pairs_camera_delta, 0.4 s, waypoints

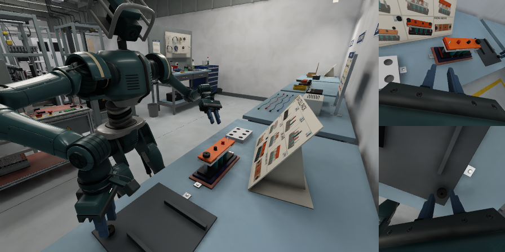R -204 245 434, -1 92 38, 1 38 -92, 35. L 128 -24 857, 22 85 -49, -89 -3 -45, 28. Base. Camera 428, 1 -92 -38

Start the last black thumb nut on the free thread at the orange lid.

R: position x=-1 y=+20 z=+8 rotation rx=-0.2 ry=+0.3 rz=+0.0 | L: position x=+0 y=+0 z=-1 rotation rx=+0.0 ry=-0.5 rz=-0.2 | base forward=+0 left=+0 turn_left=+0.0
